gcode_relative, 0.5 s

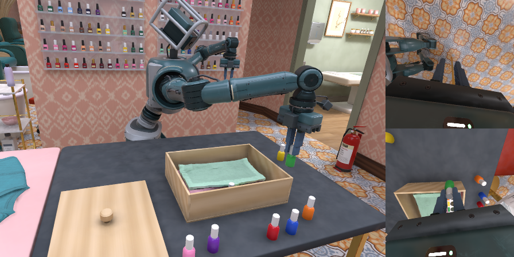R 432 -575 148, 0 -1 -100, 52 -86 1, 15. L 335 264 195, 0 0 -100, 100 0 0, 23. Base. Camera 130 -1252 457, 1 93 -36, 100 1 6

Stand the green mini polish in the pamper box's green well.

T1 G91 G1 X-75.5 Y-33.9 Z3.7 A0.2 B-0.2 C-5.5 S9.9
